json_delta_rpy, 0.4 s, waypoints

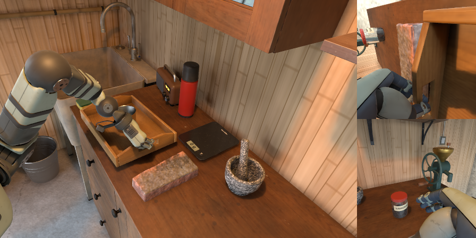R 492 -81 263, 14 75 -65, 99 -10 9, 81, tips 13 -10 103, 18 89 104, 3 90 105, -11 90 102. L 396 446 82, 37 57 -73, -69 70 20, 0, tips 14 -31 104, 17 -41 104, 3 -48 104, -11 -44 102. Camera 587 -186 705, -10 79 -61, 98 19 8

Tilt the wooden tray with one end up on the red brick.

{"right": {"position": {"x": 0.0, "y": -0.1, "z": -0.2}, "rotation": {"roll": 0.1, "pitch": -0.1, "yaw": 0.0}}, "left": {"position": {"x": 35.1, "y": -33.7, "z": 31.3}, "rotation": {"roll": -0.6, "pitch": -0.3, "yaw": 0.3}, "grip": 0.00, "thumb": {"thumb_x": 1.0, "thumb_y": -28.0, "thumb_z": -14.0}, "index": {"index_x": -1.2, "index_y": 10.5, "index_z": -5.4}, "middle": {"middle_x": 1.1, "middle_y": 7.5, "middle_z": -3.1}, "ring": {"ring_x": 1.3, "ring_y": 6.4, "ring_z": -2.7}}}
